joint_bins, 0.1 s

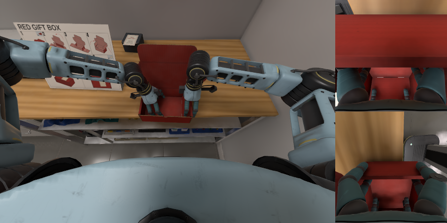R joints 78 39 -86 116 -100 93 79, 391 -105 897, -1 -4 -100, -100 5 0, 100, tips 19 -56 131, 19 59 130, -19 56 131, -19 -53 131. L joints 105 34 -124 112 -78 43 65, 401 41 863, -2 -34 -94, 100 -6 0, 97, tips 19 57 131, 19 -57 131, -19 -56 131, -19 56 131. Torso joints 678. Base. Head 0 63. Camera 112 -1 1358, 46 0 -89, -1 -100 0

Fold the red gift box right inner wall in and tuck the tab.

135 113 118 117 130 142 133 190 128 128 128 128 128 128 128 128 128 128 127 128 128 128 128 128 128 128 128 187 128 128 128 128 129 129 128 128 128 128 128 128 129 128 128 128 128 128
